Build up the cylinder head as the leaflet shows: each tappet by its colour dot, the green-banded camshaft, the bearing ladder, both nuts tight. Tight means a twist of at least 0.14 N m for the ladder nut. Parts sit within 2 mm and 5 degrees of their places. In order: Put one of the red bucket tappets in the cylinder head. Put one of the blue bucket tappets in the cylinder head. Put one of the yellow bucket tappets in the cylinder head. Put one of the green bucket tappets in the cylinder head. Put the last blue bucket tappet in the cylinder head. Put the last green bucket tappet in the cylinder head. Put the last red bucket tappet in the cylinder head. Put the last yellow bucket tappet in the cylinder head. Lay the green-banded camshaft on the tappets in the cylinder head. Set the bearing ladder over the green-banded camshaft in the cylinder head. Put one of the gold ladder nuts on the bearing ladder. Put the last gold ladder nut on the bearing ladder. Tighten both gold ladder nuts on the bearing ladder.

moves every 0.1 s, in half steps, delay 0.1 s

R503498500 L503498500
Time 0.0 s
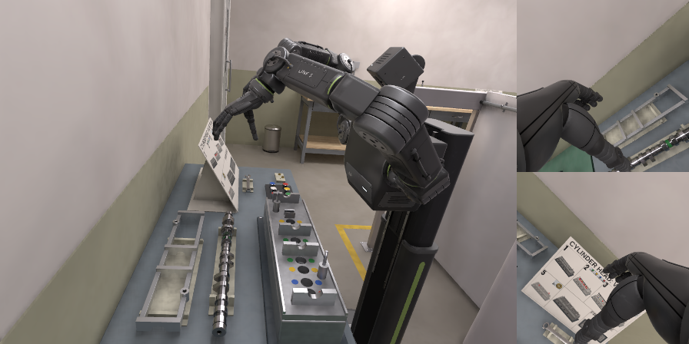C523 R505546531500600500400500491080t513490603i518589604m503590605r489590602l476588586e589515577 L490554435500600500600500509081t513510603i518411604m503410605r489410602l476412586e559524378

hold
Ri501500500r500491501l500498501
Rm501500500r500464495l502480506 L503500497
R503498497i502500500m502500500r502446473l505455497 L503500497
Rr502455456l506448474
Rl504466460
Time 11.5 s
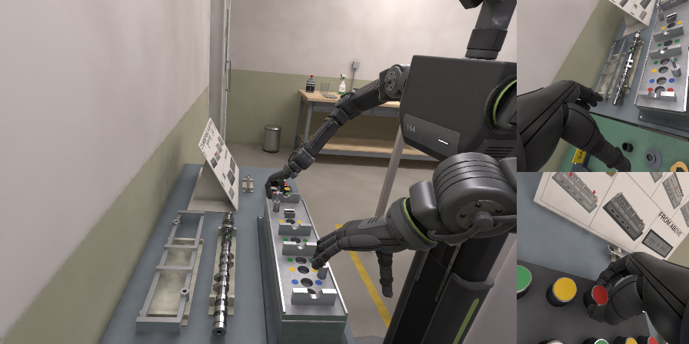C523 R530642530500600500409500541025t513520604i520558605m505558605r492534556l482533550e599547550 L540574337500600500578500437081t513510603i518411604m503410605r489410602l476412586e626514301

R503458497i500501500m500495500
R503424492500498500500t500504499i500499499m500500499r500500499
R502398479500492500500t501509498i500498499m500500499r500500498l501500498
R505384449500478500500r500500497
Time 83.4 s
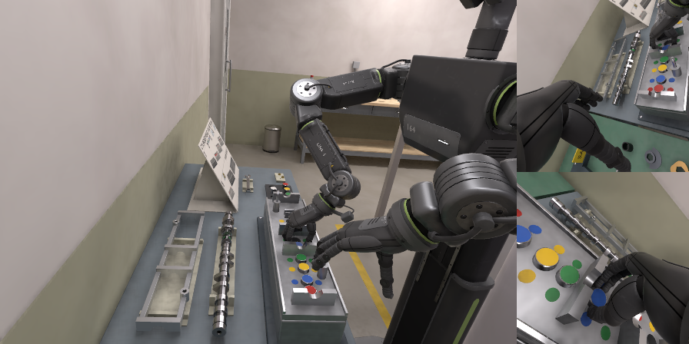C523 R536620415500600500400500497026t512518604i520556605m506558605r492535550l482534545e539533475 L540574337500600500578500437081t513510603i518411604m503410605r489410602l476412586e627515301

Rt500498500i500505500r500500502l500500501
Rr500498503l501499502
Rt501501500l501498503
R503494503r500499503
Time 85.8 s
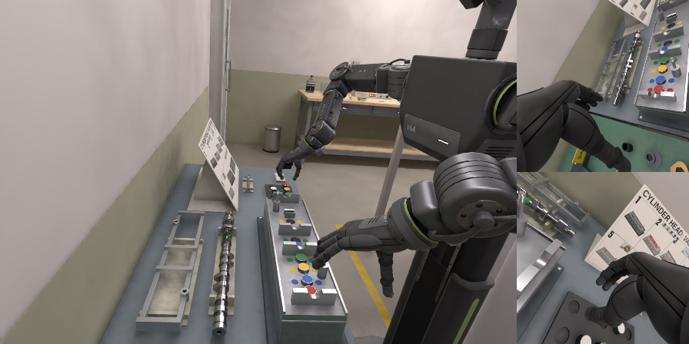C523 R538611503500600499401500514032t512517604i520562605m506562605r492533555l482533550e589522554 L540574337500600500578500437081t513510603i518411604m503410605r489410602l476412586e626515301

R531592620500536500500
R532590615501534501500
R525574596501528501500
R519556572501522499500
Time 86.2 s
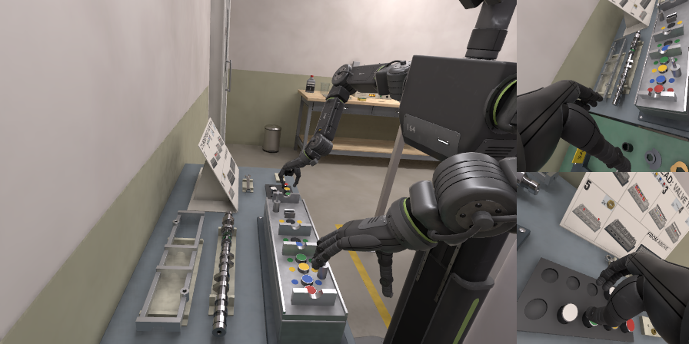C523 R543627524500600499406500534032t512517604i520562605m506562605r492533555l482533550e592524555 L540574337500600500578500437081t513510603i518411604m503410605r489410602l476412586e626515301

R511530542
R506514519
R504502504501502501500
hold
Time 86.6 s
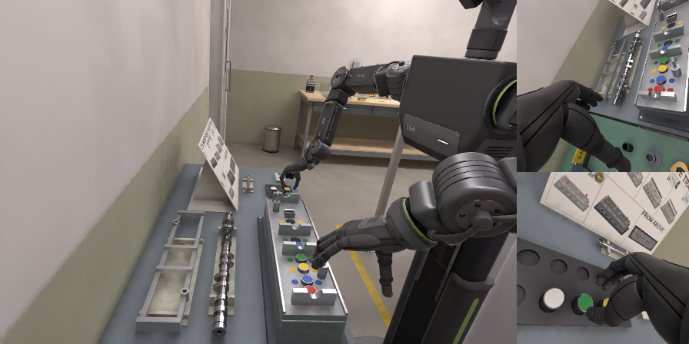C523 R545633531500600499409501541032t512517604i520562605m506562605r492533555l482533550e591526554 L540574337500600500578500437081t513510603i518411604m503410605r489410602l476412586e626515301

hold
hold
R500522500
R500546500
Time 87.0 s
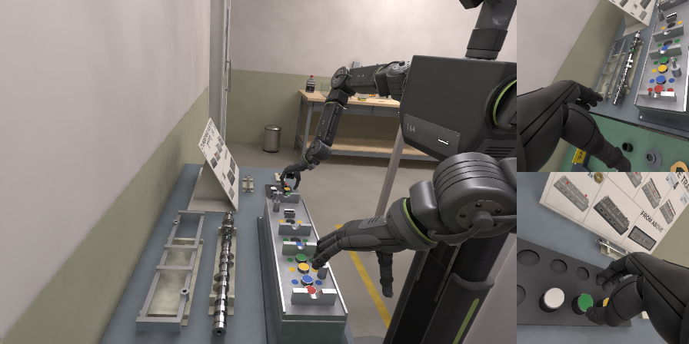C523 R545633531500600500409500541032t512517604i520562605m506562605r492533555l482533550e591526554 L540574337500600500578500437081t513510603i518411604m503410605r489410602l476412586e626515301

R500556500
R501550499
R503532500
hold
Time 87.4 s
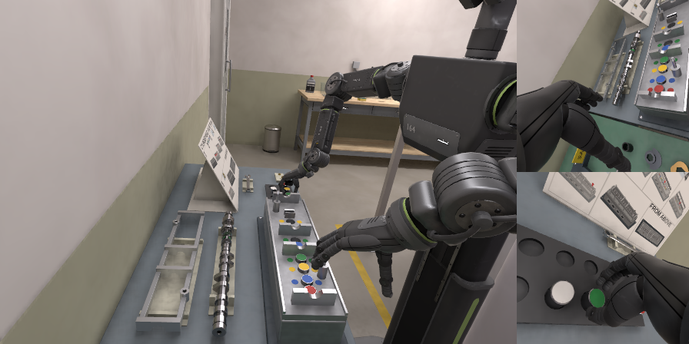C523 R545641531500600500409500541032t512517604i520562605m506562605r492533555l482533550e586531552 L540574337500600500578500437081t513510603i518411604m503410605r489410602l476412586e626515301

hold
hold
hold
hold
hold
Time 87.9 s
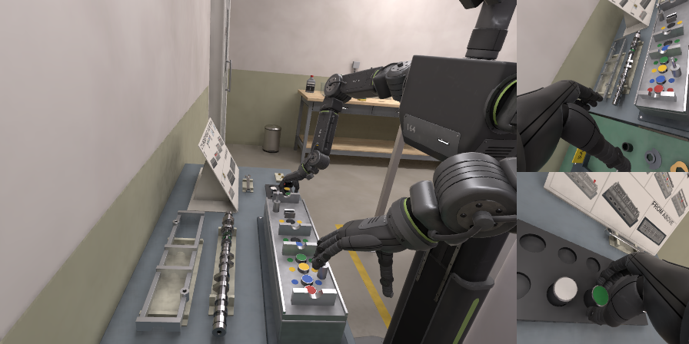C523 R545643531500600500409500541032t512517604i520562605m506562605r492533555l482533550e585533551 L540574337500600500578500437081t513510603i518411604m503410605r489410602l476412586e627515301

hold
R501500499
hold
hold
R501498499
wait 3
Rt500505500i500495500m499494500
hold
Rt500505500i500495500
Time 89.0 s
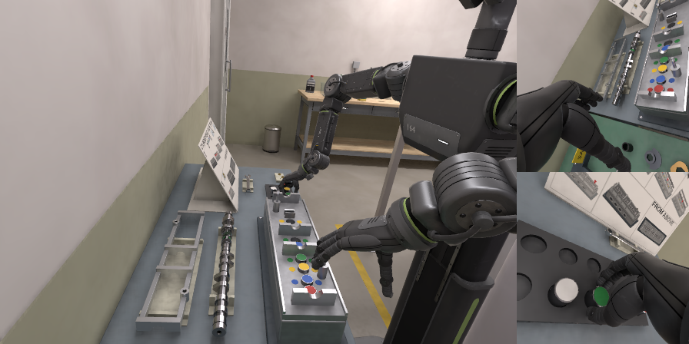C523 R545643530500600500409500541030t513518604i520561605m506561606r492533555l482533550e585533551 L540574337500600500578500437081t513510603i518411604m503410605r489410602l476412586e626515301

Rt500499500i500495500m500497500
Rt500499500i500495500m500499499
Ri500495500
Rt501506499i500500499m500498499
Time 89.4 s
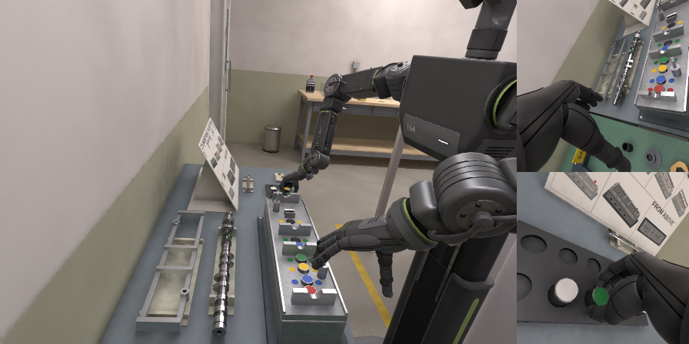C523 R545642530500600500409500541024t512519605i520555606m505557606r492533555l482533550e585533551 L540574337500600500578500437081t513510603i518411604m503410605r489410602l476412586e626515301

Rt501509498i500500499m500497499r500500498l500500498
R503490500t501507499
R503472500r500500497
R500442497t500504499l501500498
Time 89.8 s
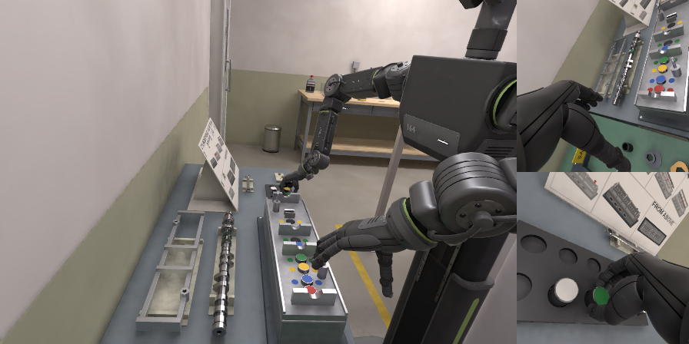C523 R545642530500600500409500541022t513521604i520555605m505557605r492533554l482533549e585532551 L540574337500600500578500437081t513510603i518411604m503410605r489410602l476412586e627515301

R496414490500496500500i500498500r500501498
R490394468500488500500
R479388438500474500500t499506499m500496499r500501499l500501499
R469390412500464500500i499497499r500501499l500501499
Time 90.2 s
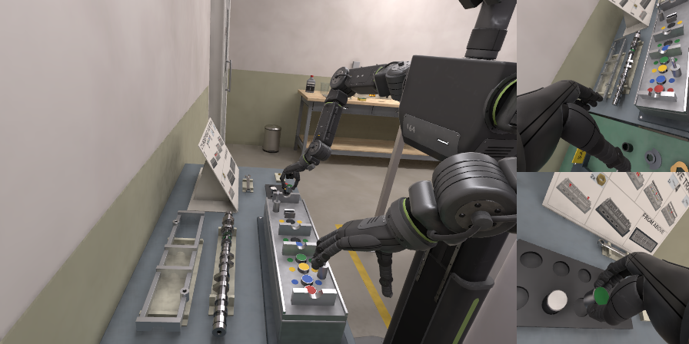C523 R544630529500600500408500540023t513520604i520555605m505557605r492534552l482533547e592525555 L540574337500600500578500437081t513510603i518411604m503410605r489410602l476412586e627515301

R462392399500456500500r500501498l500501499
R461396392500454500500t500506499l500500499
R463400388500454500500i500498500
R469412380499460499500
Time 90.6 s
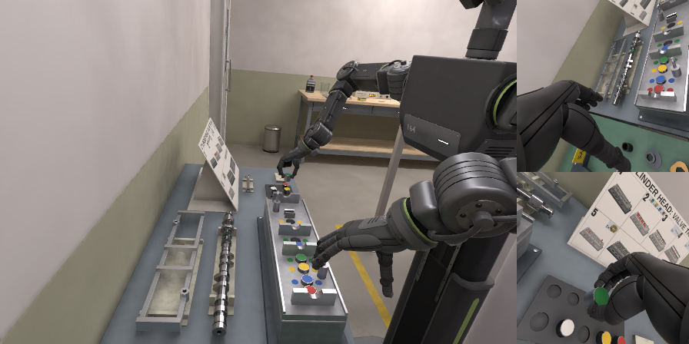C523 R538612513500600501402500518022t512520604i520555605m505556605r492535550l482534546e596521556 L540574337500600500578500437081t513510603i518411604m503410605r489410602l476412586e626515301

R476430367497470494500
R487452358499482490500
R496472350499490487500
R501488347501496486500e361538419
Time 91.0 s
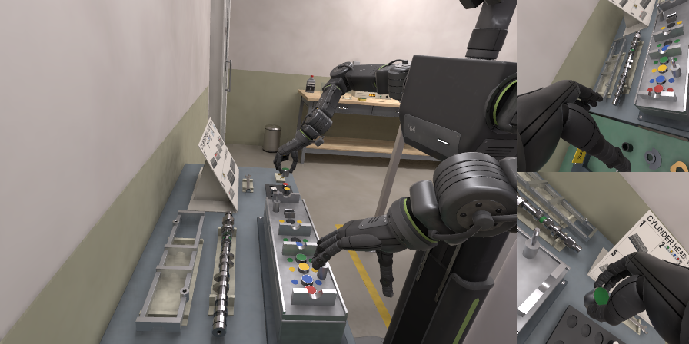C523 R533599491503600500400503499022t512521604i520555605m505556605r492535550l482534545e586523553 L540574337500600500578500437081t513510603i518411604m503410605r489410602l476412586e626515301

R506494346501500486500e360538400
R507498345499500487500e361522380
R509498343498500486500e365498358
R508498346501500486500e371468341
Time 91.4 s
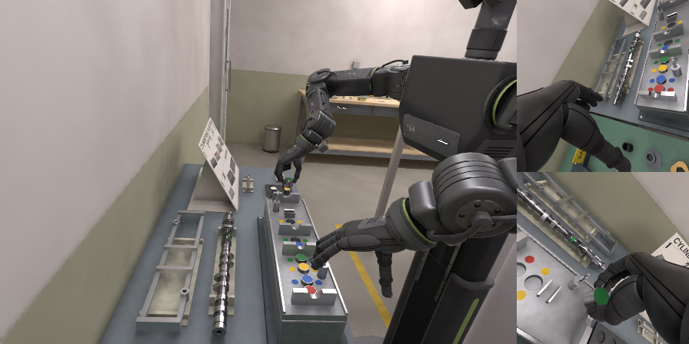C523 R533598465511599501401512497022t512521604i520555605m505556605r492535550l482534545e562529538 L540574337500600500578500437081t513510603i518411604m503410605r489410602l476412586e627515301

R507498347501500486500e386444322
R505504354501500486500e411436319
R506516364499498487500e437440327
R508536393499500490500e463468355
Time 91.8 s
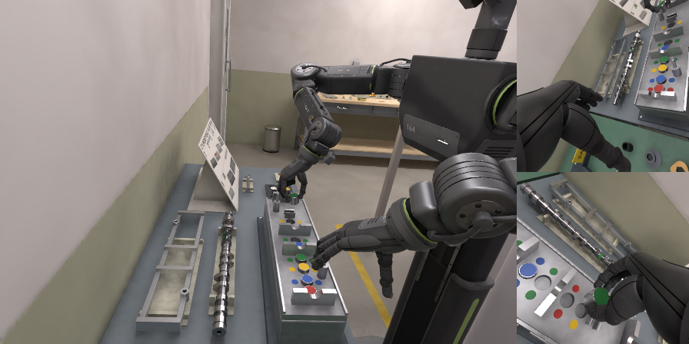C523 R534598438520598501402520497022t512521604i520555605m505556605r492535550l482534545e542522509 L540574337500600500578500437081t513510603i518411604m503410605r489410602l476412586e627515301

R507560431500500494500
R507574466
R508574490
R506558500t502506499m500495498
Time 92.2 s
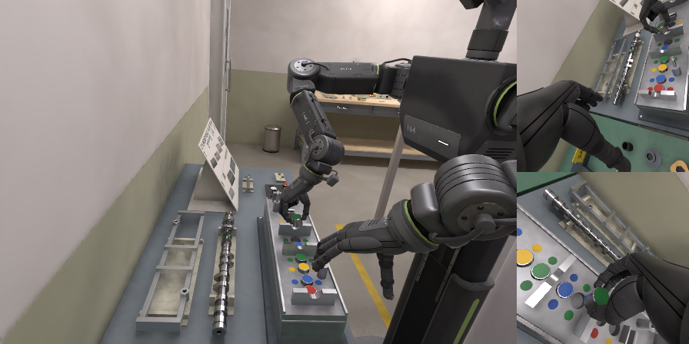C523 R534607423525597502403525498022t512521604i520555605m505556605r492535550l482534545e537521489 L540574336500600500578500437081t513510603i518411604m503410605r489410602l476412586e627515301

R506534503
hold
hold
hold
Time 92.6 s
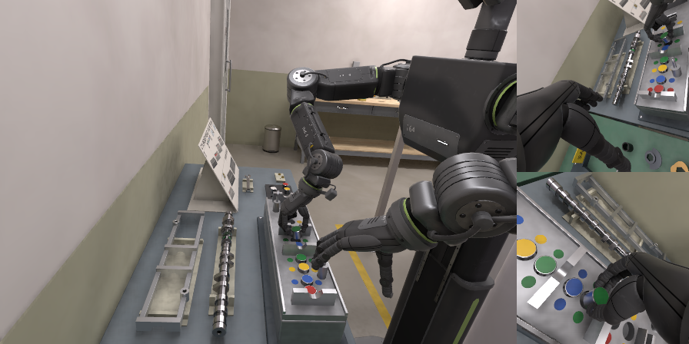C523 R535614423525597501403525497022t514520604i520555605m505556605r492535550l482534545e537527487 L540574337500600500578500437081t513510603i518411604m503410605r489410602l476412586e627515301

Rt499507499m500496499
hold
hold
R501498504
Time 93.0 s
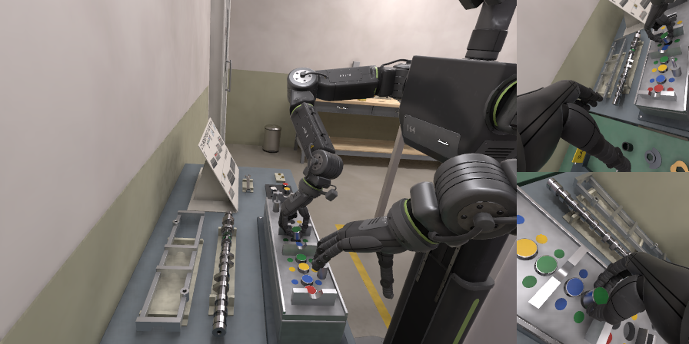C523 R535615423525597501403525497022t514521605i520555606m505556605r492535550l482534545e537527488 L540574337500600500578500437081t513510603i518411604m503410605r489410602l476412586e627515301

R500498506
hold
hold
hold
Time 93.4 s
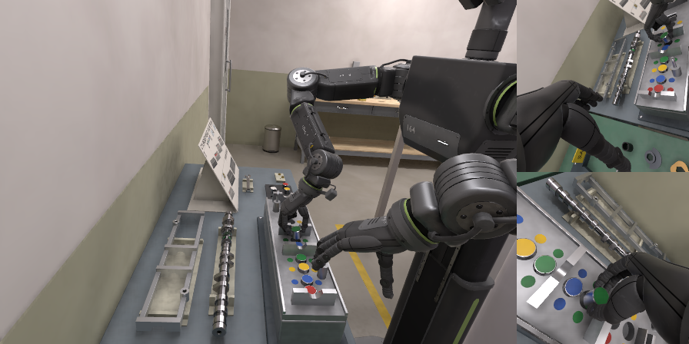C523 R535614423525597501403525497022t513521605i520555606m505556605r492535550l482534545e537527488 L540574337500600500578500437081t513510603i518411604m503410605r489410602l476412586e627515301

R503508503
R504514502499500501500e500504492
R503518500e502510493
R501514501e502508493
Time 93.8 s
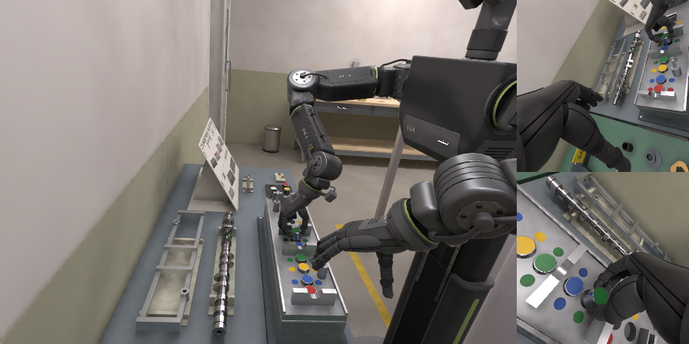C523 R535616423524597501403524497022t513521605i520555606m505556605r492535550l482534545e537527488 L540574337500600500578500437081t513510603i518411604m503410605r489410602l476412586e627515301

R499512501
R497508503500500503500
R503506503499500514500
R508504503499500525500
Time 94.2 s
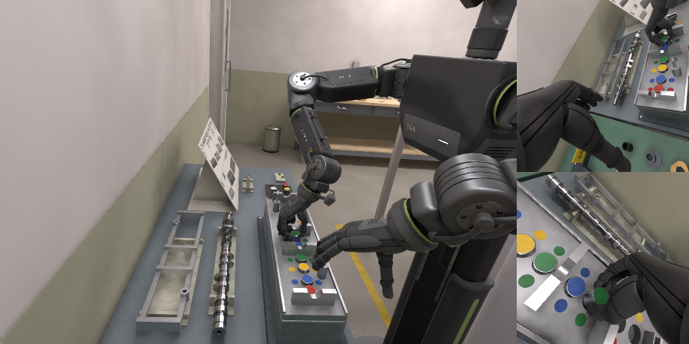C523 R534618423523597501403523497022t513521605i520555606m505556605r492535550l482534545e538529487 L540574337500600500578500437081t513510603i518411604m503410605r489410602l476412586e627514301

R514506503498500537500
R514506503497500538500
R513506502499500528500t499506498
R507506502498500515500e502512485
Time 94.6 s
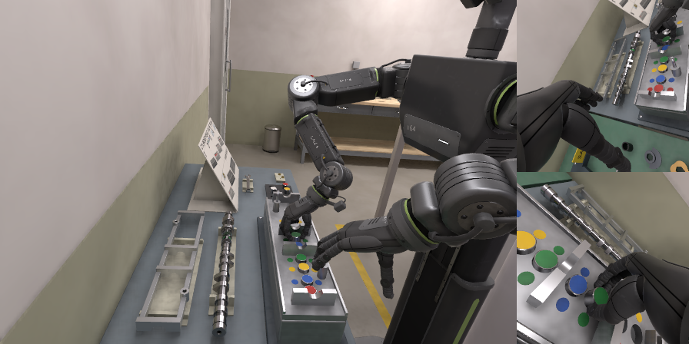C523 R536619423504600500400504497022t513520605i520555606m505556605r492535550l482534545e538532485 L540574337500600500578500437081t513510603i518411604m503410605r489410602l476412586e627514301

R504504502
hold
hold
hold
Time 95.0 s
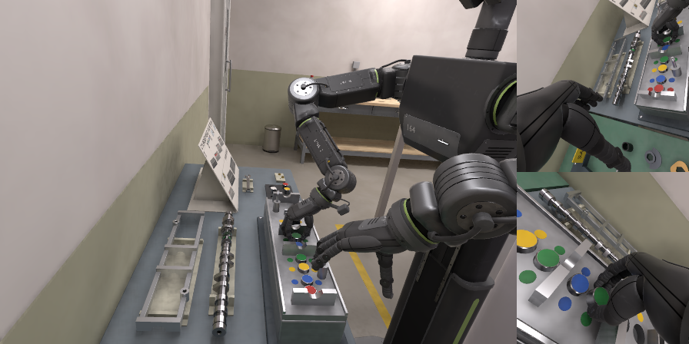C523 R536620423500600500400500497022t513520604i520555606m505556605r492535550l482534545e538534483 L540574337500600500578500437081t513510603i518411604m503410605r489410602l476412586e627515301

hold
Rt500505500m500497499
Rt500502500i500499500m500499500
Rt500499500i500501500m500501500
Ri500502500m500501500
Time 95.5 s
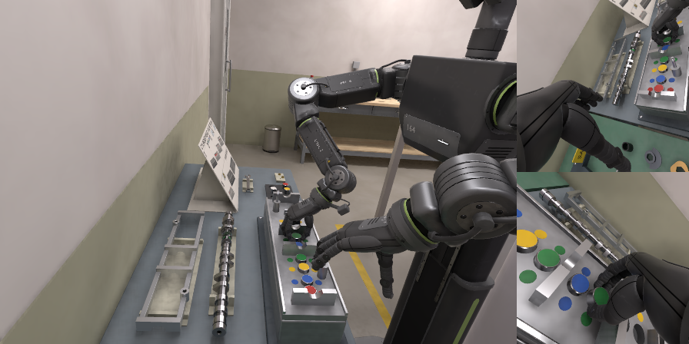C523 R536620423500600500400500497023t513520605i520555606m505557606r492535550l482534545e538534483 L540574337500600500578500437081t513510603i518411604m503410605r489410602l476412586e627515301

Rt500498500i500502500m500502500
Rt500497500i500503500m500502500
Rt500496500i500503500m500503500
Rt500498500
